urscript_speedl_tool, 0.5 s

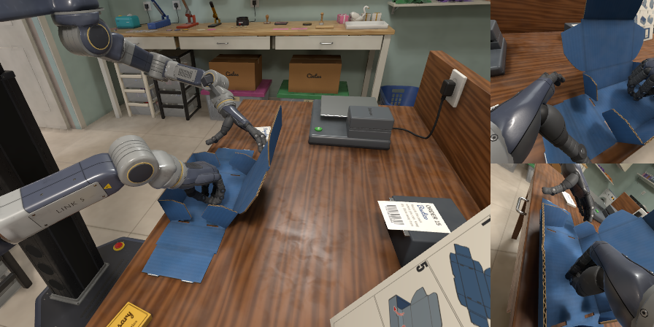R -114 432 524, 11 99 12, 65 -16 74, 0, tips 9 46 120, 17 46 124, 2 50 124, -13 51 122, -27 53 109. L -53 410 708, -24 75 -62, -93 0 36, 96, tips 15 36 106, 21 -130 107, 4 -131 108, -13 -131 104, -30 -123 86. Base. Camera 448, -2 54 84, 100 4 0

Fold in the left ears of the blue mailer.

speedl(in_tool([0.000, 0.000, 0.000, 0.00, 0.00, 0.00]), a=5) # right
rq_move(255) # right
set_thumb([-0.003, -0.020, 0.013]) # right
set_index([0.000, 0.012, 0.006]) # right
set_middle([-0.001, 0.006, 0.003]) # right
set_ring([0.000, 0.000, 0.000]) # right
set_little([0.000, 0.000, 0.000]) # right
speedl(in_tool([0.045, -0.030, 0.075, -0.13, 0.08, 0.14]), a=5) # left
rq_move(0) # left
set_thumb([0.000, 0.000, 0.000]) # left
set_index([0.000, 0.000, 0.000]) # left
set_middle([0.000, 0.000, 0.000]) # left
set_ring([0.000, 0.000, 0.000]) # left
set_little([0.000, 0.000, 0.000]) # left
set_base([0.000, 0.000, 0.000])
